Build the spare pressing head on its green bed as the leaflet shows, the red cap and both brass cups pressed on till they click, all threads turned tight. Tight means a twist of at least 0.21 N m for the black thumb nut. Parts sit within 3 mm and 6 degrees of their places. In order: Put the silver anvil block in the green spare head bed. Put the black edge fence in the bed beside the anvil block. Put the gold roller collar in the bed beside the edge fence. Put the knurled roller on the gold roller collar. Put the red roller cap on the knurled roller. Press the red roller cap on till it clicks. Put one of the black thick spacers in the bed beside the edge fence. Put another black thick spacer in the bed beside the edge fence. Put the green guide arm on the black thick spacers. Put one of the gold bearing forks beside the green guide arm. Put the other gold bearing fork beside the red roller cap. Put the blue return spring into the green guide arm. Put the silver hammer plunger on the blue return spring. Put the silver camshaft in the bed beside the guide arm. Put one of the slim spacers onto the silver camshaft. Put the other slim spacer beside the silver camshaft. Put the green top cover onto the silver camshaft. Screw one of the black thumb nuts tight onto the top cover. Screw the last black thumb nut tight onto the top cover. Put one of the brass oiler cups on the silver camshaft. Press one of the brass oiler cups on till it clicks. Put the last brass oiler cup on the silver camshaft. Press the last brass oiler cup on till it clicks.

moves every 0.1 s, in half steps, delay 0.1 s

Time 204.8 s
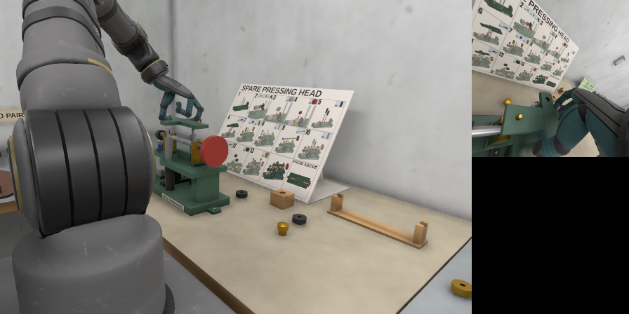C515 R469531438501600500600499499028t514513591i513568592m505538552e447473357

R502506499495498503500
R501510497
R501510497497500502500
R502508499
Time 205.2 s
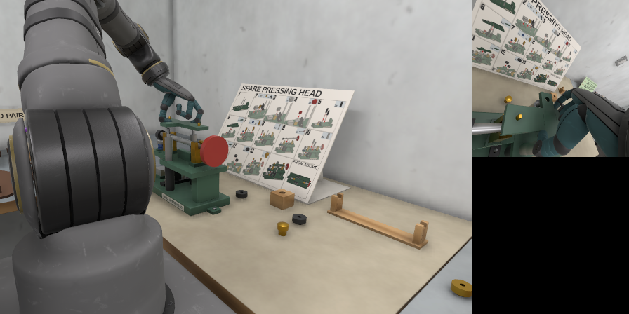C515 R469533438499600498600501500028t514513591i513568592m505538552e448474358

R503506498
R503506498
R502506499
R502508499
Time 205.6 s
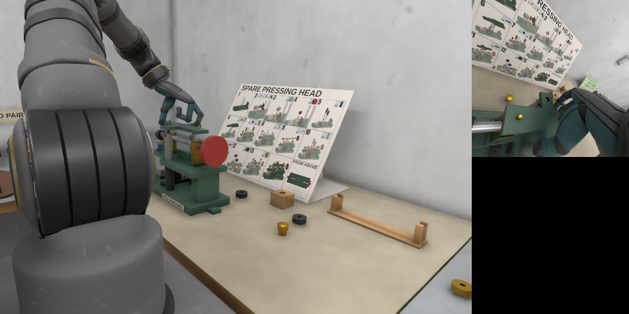C515 R469534438499600498600501500028t514513591i513568592m505538552e448474358

R502510499
R502512499
R502512499
R502512499
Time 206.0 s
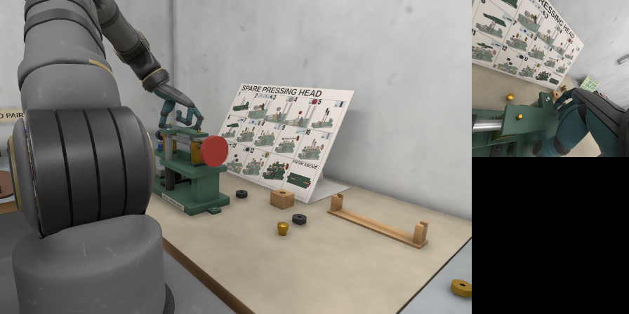C515 R469537438499600498600501500028t514513591i513568592m505538552e447474359

R502512499
R502510499
hold
hold
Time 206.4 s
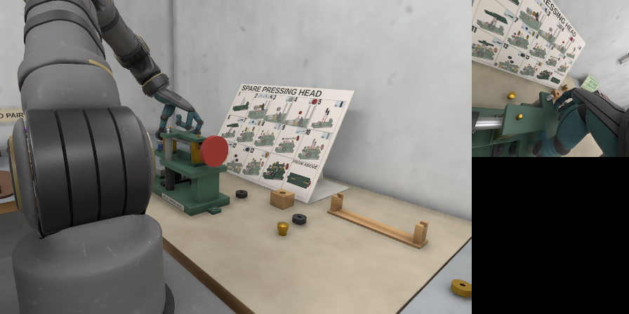C515 R469539438499600498600501500028t514513591i513568592m505538552e447475359

hold
Rt500507498i501493499
R502496499t500501500i500499500
Rt500499500i500501500
R503494501t499498500i500502500
R504478500t499498501i500502501
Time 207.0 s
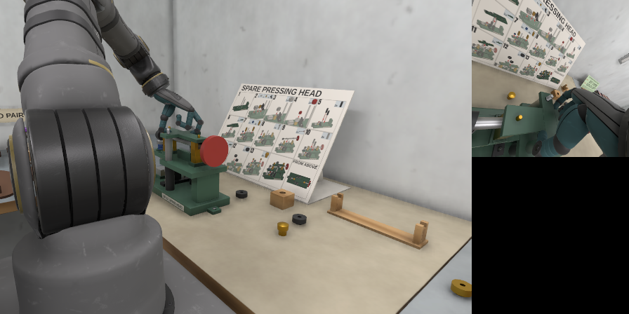C515 R469539438499600498600501500029t514511592i513568592m505538552e447475359

R503458498t500497501i500503502
R503436498t500495504i500503504m500500501
R502430499t500496503i500502503m500499505
R502448499i500501501
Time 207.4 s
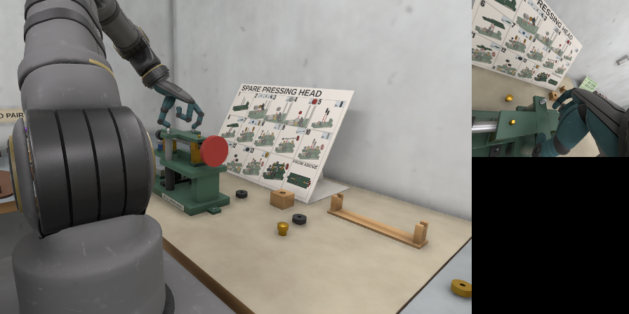C515 R469531438499600498600501500036t513507594i513573595m505538553e448473358

Rm500500505
Rt500500499m500500505
Rm500500505
hold
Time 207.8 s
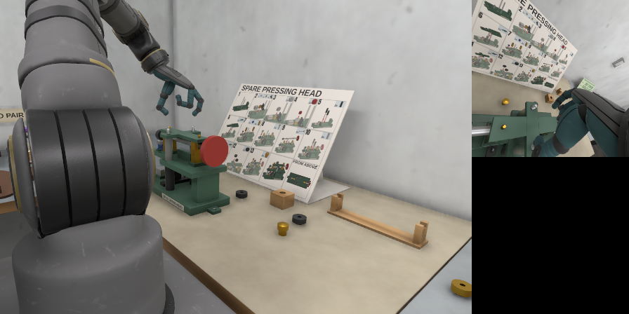C515 R469526438499600498600501500037t513506595i513573595m505537559e449473357

hold
hold
Rt500500501i500500501m500500501
Rt500497505i500504506m500500510
Rt500491509i502510509m499511529
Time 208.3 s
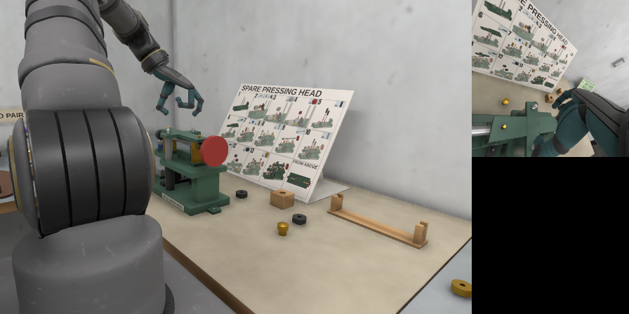C515 R469526438499600498600501500037t513506595i513573596m505537563e449473358

Rt502486508i504514507m498537539
Rt502488504i505511503m499549531
Rt499493501m500541515
Rt498497499i501501500m500523502
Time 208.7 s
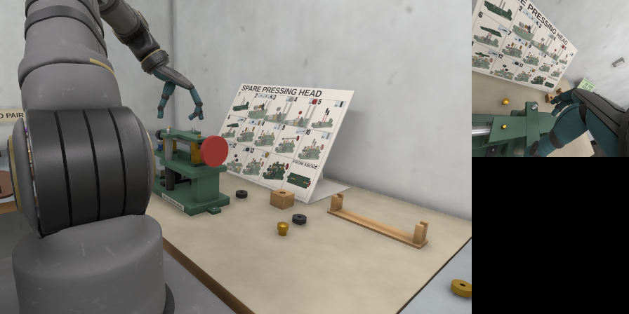C515 R469526438499600498600501500078t515492604i517589604m503574605e449473358

Rt498498500m500509500
hold
hold
R506498499t500502501i500498501
R524488497500498500500t500511501i500490501m500494499
